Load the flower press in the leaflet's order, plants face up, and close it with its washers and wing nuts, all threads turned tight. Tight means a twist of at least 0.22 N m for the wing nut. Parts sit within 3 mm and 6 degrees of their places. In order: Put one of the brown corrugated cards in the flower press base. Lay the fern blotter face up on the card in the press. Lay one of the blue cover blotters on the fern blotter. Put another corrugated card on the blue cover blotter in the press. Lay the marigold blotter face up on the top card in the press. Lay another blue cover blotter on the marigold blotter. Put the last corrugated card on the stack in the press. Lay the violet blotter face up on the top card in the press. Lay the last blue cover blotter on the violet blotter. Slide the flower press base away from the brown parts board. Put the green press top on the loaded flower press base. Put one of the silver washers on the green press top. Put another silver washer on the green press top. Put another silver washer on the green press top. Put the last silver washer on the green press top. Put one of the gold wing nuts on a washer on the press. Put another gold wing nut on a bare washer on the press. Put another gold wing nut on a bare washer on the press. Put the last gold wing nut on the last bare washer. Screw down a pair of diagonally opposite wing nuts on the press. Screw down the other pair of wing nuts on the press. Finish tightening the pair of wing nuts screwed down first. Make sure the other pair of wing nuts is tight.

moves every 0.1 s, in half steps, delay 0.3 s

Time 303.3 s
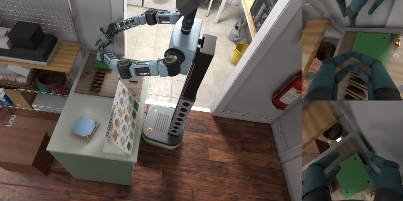C555 R418795585448585509556526578060t519462631i519538631m481538631r481462631e520725594 L421797547462574555593533518000t518507630i519494631m481494630r481507630e482726458

R504496498 L506498498
L506498496
R504496498
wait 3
R504502498 L504502498m500503498
R504516498e496514492 L504516498e500516504
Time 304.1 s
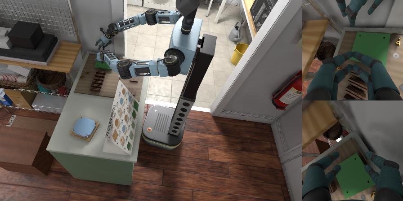C555 R418795585448585509556526578060t519462631i519538631m481538631r481462631e520725594 L421796547462574555593533518000t518507630i519494631m481494630r481507630e482726458

R504534498e496532492 L506534498e500534504
R504550500e495550490 L504550498r500497499e500550506
R502558500e495556488 L504558500e502558508
R504556500e495558490 L504556500e502558506
R504544498e498550496 L504544500i500503498e500552502
Re498534498 Le498534498
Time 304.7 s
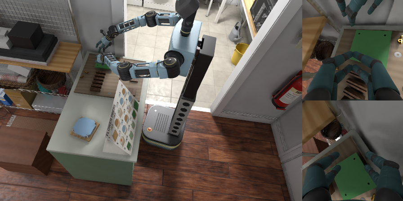C555 R419801584448585509556526578060t519462631i519538631m481538631r481462631e519729594 L421802547462574555593533518000t518507630i519494631m481493630r481507630e482730458

hold
hold
hold
hold
hold
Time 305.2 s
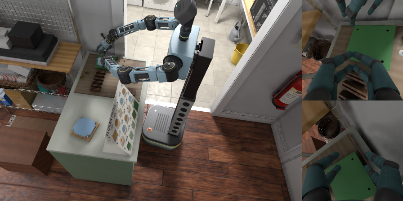C555 R418808584448585509556526578060t519462631i519538631m481538631r481462631e519737594 L421809547462574555593533519000t518507630i519493630m481493630r481507630e482738458

Le497484510
Le493468516
R504498500 Le489454527
L504498498e492452529
Le494456532
hold
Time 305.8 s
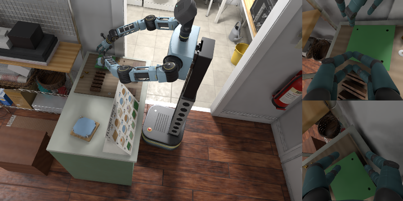C555 R418808584448585509556526578060t519462631i519538631m481538631r481462631e519738594 L421809547462574555593533518000t518507630i519493630m481493630r481507630e481736459

hold
hold
hold
hold
R504504498 L504504500
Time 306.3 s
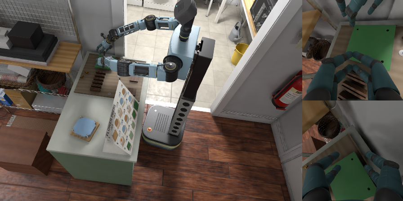C555 R418808585448585509556526578060t519462631i519538631m481538631r481462631e519738594 L421809547462574555593533518000t518507630i519493630m481493630r481507630e480728463

R504514498502500500500 L504512500i500504499
R504526496 L506526502m500504499
R504538496 L506538504500500502500
R504546496 L504544504
R504548498 L504548504
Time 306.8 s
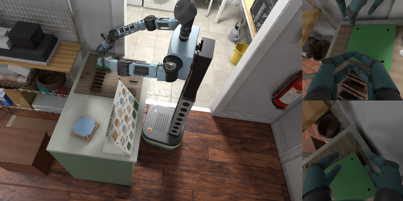C555 R419809584448585510556526578060t519462631i519538631m481538631r481462631e519738594 L421811547462575555593533518000t518507630i519493630m481493630r481507630e480729463

R504544498 L506544502
R504536498 L506536498
R506524498 L506524498
R504510498
R504504496 L504504502
